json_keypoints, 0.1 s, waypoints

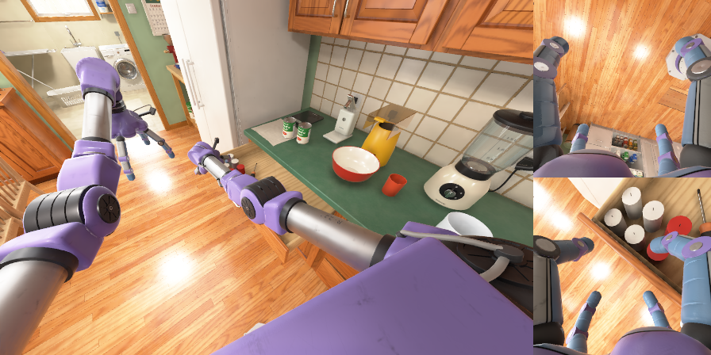R 896 -60 143, 60 -17 -78, -80 -15 -58, 119, tips 0 -70 179, 69 0 179, 0 69 179, -69 0 179. L 779 203 374, -1 7 -100, -17 -98 -7, 195, tips 0 110 179, 110 0 179, 0 -110 179, -110 0 179. Camera 95 -32 791, 66 -28 -70, -39 -92 0
{"right": {"points": [823.6, -40.1, 236.6, 951.5, -49.5, 183.6, 840.4, -70.7, 102.3], "thumb": [0.0, -69.7, 179.1], "index": [69.4, -0.1, 178.5], "middle": [0.2, 69.1, 179.0], "ring": [-69.4, 0.1, 178.5]}, "left": {"points": [779.5, 193.9, 493.5, 760.2, 96.7, 366.3, 796.8, 308.4, 381.3], "thumb": [0.0, 109.8, 178.8], "index": [109.9, 0.0, 178.8], "middle": [0.0, -109.8, 178.8], "ring": [-109.9, 0.0, 178.8]}}

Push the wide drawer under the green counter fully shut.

{"right": {"points": [824.0, -59.7, 231.1, 954.1, -75.7, 185.2, 845.9, -102.3, 100.7], "thumb": [0.0, -69.3, 178.9], "index": [69.8, -0.1, 178.6], "middle": [0.4, 70.2, 178.7], "ring": [-69.8, 0.1, 178.6]}, "left": {"points": [778.9, 193.7, 493.2, 759.7, 96.5, 366.0, 796.2, 308.3, 381.1]}}
